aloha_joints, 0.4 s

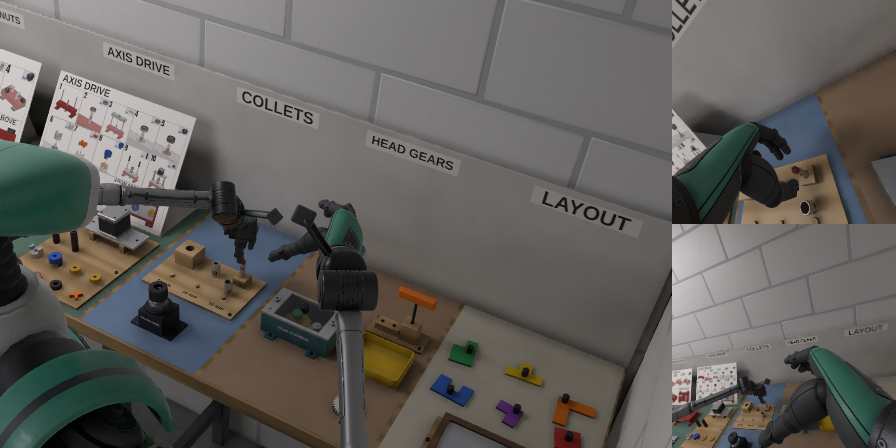R joints 54 57 -33 124 -93 46 -123, 432 -43 483, -4 85 -52, 94 21 27, 96, tips 15 -12 123, 21 106 124, 4 106 125, -13 107 122, -28 104 102. L joints 64 45 -73 67 38 -64 72, 623 375 102, 1 0 -100, -77 -63 -1, 36, tips 15 -21 124, 24 -73 125, 7 -72 125, -10 -41 65, -21 -39 59. Torso joints 394. Base. Camera -178 -760 1148, 57 60 -57, 77 -63 10
[1.109, 0.781, -1.278, 1.167, 0.656, -1.114, 1.255, 0.38, 0.015, -0.021, 0.124, 0.024, -0.073, 0.125, 0.007, -0.072, 0.125, -0.010, -0.041, 0.065, -0.021, -0.039, 0.059, 0.948, 0.991, -0.571, 2.167, -1.623, 0.805, -2.148, 1.00, 0.015, -0.012, 0.123, 0.021, 0.106, 0.124, 0.004, 0.106, 0.125, -0.013, 0.107, 0.122, -0.028, 0.104, 0.102, 0.394, 0.000, 0.000, 0.000]

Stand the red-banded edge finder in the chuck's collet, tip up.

[1.073, 0.745, -1.282, 1.102, 0.633, -1.061, 1.264, 0.26, 0.016, -0.032, 0.122, 0.023, -0.067, 0.124, 0.007, -0.064, 0.123, -0.010, -0.041, 0.065, -0.021, -0.040, 0.058, 0.948, 0.992, -0.571, 2.168, -1.623, 0.805, -2.148, 1.00, 0.015, -0.012, 0.123, 0.021, 0.106, 0.124, 0.004, 0.106, 0.125, -0.013, 0.107, 0.122, -0.028, 0.104, 0.102, 0.393, 0.000, 0.000, 0.000]
